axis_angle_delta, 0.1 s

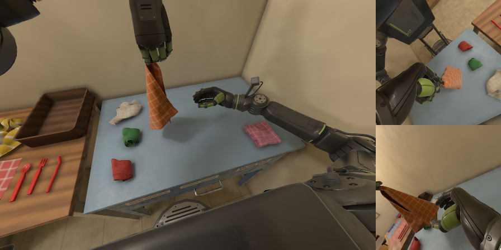R 467 -167 1022, -6 99 -15, 100 6 -1, 38, tips 15 20 124, 21 73 126, 4 73 125, -12 73 122, -28 75 109. L 479 -19 1204, 47 -1 -88, 88 -3 47, 0, tips 15 -54 121, 24 -55 127, 5 -40 121, -12 -47 122, -28 -49 110. Base. Head -15 52. Camera 95 -22 1375, 59 -16 -79, -26 -97 0

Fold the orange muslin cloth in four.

right position: -0.6 1.7 0.0; rotation: -0.89 -0.14 0.43 1.2; gripper: 3.8; thumb: 0.0 0.0 0.0; index: 0.0 0.0 0.0; middle: 0.0 0.0 0.0; little: 0.1 0.0 0.0
left position: 0.0 0.0 0.0; rotation: -0.04 -0.05 -1.00 0.1; thumb: 0.6 -3.1 -2.2; index: -0.6 3.1 -1.5; middle: 0.1 0.4 -0.3; ring: 0.0 0.0 0.0; little: 0.0 -0.1 0.0
base: 0.0 0.0 0.0
head: -0.1 0.0
